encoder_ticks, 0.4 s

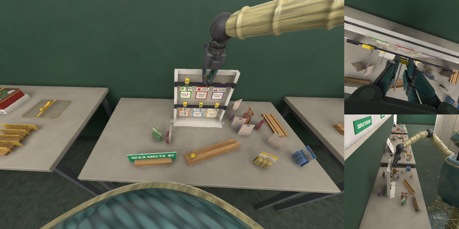R joints 130 6 64 92 -60 -61 44, 709 219 370, 22 14 -97, 51 -86 0, 19. Torso joints 563. Base. Head 33 45. Camera 118 45 694, 59 39 -71, 55 -84 0
3528,2115,2781,3100,1370,1350,2550,19,563,0,0,2048,2427,2559

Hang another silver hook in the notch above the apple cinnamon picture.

3518,2108,2774,3085,1369,1354,2541,12,563,0,0,2048,2427,2558
